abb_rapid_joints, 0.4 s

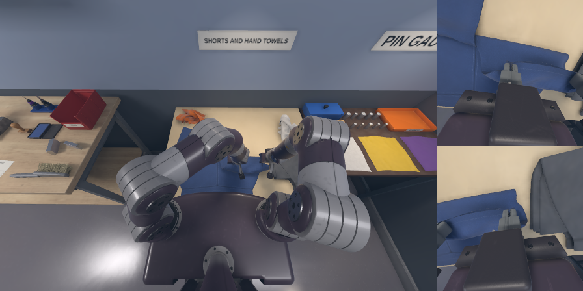R joints 16 -7 82 91 139 8 -154, 373 -256 886, 36 0 -93, 0 -100 0, 4. L joints -50 23 54 79 -59 18 106, 370 -94 885, 35 -1 -94, 0 -100 1, 4. Torso joints 761. Base. Head 0 58. Camera 10 -2 1622, 53 0 -85, 0 -100 0
T_ROB_R: MoveAbsJ [15.8,-6.7,81.5,91.4,138.9,8.4,-153.8], vmax, fine, tool0;
T_ROB_R: g_MoveTo 4.0;
T_ROB_L: MoveAbsJ [-50.3,23.1,54.4,79.4,-59.3,17.7,106.4], vmax, fine, tool0;
T_ROB_L: g_MoveTo 4.0;
Set_torso [761.1];
Set_base [0.0,0.0,0.0];
Set_head [-0.1,58.0];

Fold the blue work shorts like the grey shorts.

T_ROB_R: MoveAbsJ [15.4,-5.6,77.5,93.8,137.3,8.0,-152.0], vmax, fine, tool0;
T_ROB_R: g_MoveTo 5.3;
T_ROB_L: MoveAbsJ [-49.8,23.2,51.8,81.2,-57.2,17.9,103.8], vmax, fine, tool0;
T_ROB_L: g_MoveTo 0.0;
